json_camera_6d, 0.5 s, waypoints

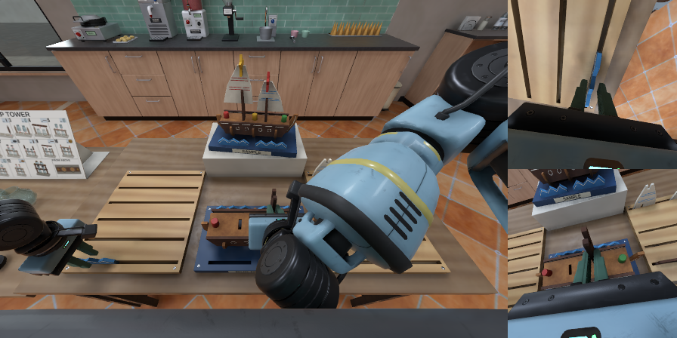R 46 97 407, -1 -13 99, 100 -1 1, 7. L -447 242 469, -1 68 73, 0 73 -68, 20. Base. Head 0 47. Camera 544, 0 -68 -73
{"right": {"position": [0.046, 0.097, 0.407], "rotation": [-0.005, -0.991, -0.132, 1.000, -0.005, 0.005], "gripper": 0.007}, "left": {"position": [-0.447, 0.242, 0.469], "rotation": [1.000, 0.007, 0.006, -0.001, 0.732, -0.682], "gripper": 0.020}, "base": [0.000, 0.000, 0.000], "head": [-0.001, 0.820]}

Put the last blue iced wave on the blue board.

{"right": {"position": [0.046, 0.106, 0.416], "rotation": [-0.005, -0.991, -0.132, 1.000, -0.005, 0.004], "gripper": 0.000}, "left": {"position": [-0.447, 0.254, 0.482], "rotation": [1.000, 0.006, 0.005, -0.001, 0.731, -0.682], "gripper": 0.003}, "base": [0.000, 0.000, 0.000], "head": [-0.010, 0.820]}
